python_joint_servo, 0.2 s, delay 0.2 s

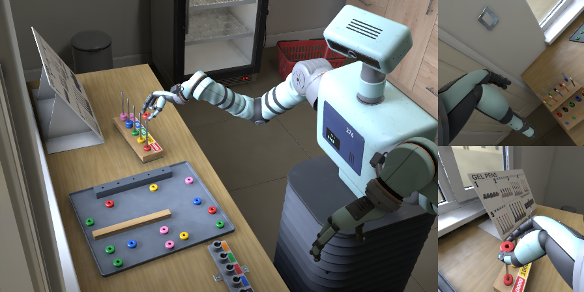R joints 14 37 19 120 41 -99 121, 512 -464 170, 68 18 -71, 26 -97 0, 11, tips 13 23 104, 13 56 105, 6 38 54. L joints 5 104 45 111 134 -108 66, 404 389 426, 0 0 -100, -100 0 0, 81, tips 13 10 103, 18 -89 104, 3 -90 105. Torso joints 208. Base. Camera 889 870 1137, -34 -71 -62, -92 39 6
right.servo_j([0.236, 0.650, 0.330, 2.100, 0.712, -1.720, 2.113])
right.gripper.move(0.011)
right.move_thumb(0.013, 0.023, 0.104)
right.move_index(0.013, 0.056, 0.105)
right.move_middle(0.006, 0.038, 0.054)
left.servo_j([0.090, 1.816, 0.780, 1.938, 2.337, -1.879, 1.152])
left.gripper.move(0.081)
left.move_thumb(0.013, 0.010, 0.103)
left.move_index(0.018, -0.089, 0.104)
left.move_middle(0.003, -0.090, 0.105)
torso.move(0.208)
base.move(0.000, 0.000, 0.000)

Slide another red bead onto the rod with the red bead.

right.servo_j([0.217, 0.634, 0.308, 2.086, 0.664, -1.667, 2.104])
right.gripper.move(0.000)
right.move_thumb(0.014, 0.029, 0.103)
right.move_index(0.014, 0.051, 0.104)
